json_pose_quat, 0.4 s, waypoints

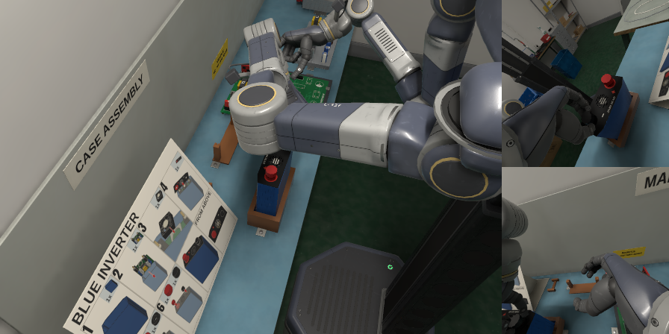R 410 -232 253, 20 74 -64, 97 -25 0, 50, tips 15 14 124, 24 79 125, 6 80 125, -10 40 66, -21 39 60. L 361 -50 202, 1 0 -100, 81 -59 0, 21, tips 16 -28 124, 24 -66 125, 6 -63 125, -10 -43 56, -22 -41 51. Base. Camera 253 622 950, 16 -59 -79, -96 -29 2
{"right": {"position": [0.410, -0.232, 0.253], "rotation": [0.257, -0.717, -0.554, -0.336], "gripper": 0.050, "thumb": [0.015, 0.014, 0.124], "index": [0.024, 0.079, 0.125], "middle": [0.006, 0.080, 0.125], "ring": [-0.010, 0.040, 0.066], "little": [-0.021, 0.039, 0.060]}, "left": {"position": [0.361, -0.050, 0.202], "rotation": [0.000, 0.891, 0.455, 0.003], "gripper": 0.021, "thumb": [0.016, -0.028, 0.124], "index": [0.024, -0.066, 0.125], "middle": [0.006, -0.063, 0.125], "ring": [-0.010, -0.043, 0.056], "little": [-0.022, -0.041, 0.051]}, "base": [0.000, 0.000, 0.000]}

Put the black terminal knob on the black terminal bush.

{"right": {"position": [0.411, -0.232, 0.253], "rotation": [0.257, -0.718, -0.554, -0.335], "thumb": [0.015, 0.015, 0.124], "ring": [-0.010, 0.040, 0.065]}, "left": {"rotation": [-0.001, 0.899, 0.437, 0.002], "gripper": 0.030, "thumb": [0.016, -0.024, 0.124], "index": [0.024, -0.070, 0.125], "middle": [0.006, -0.068, 0.125], "ring": [-0.010, -0.043, 0.055], "little": [-0.021, -0.041, 0.052]}}
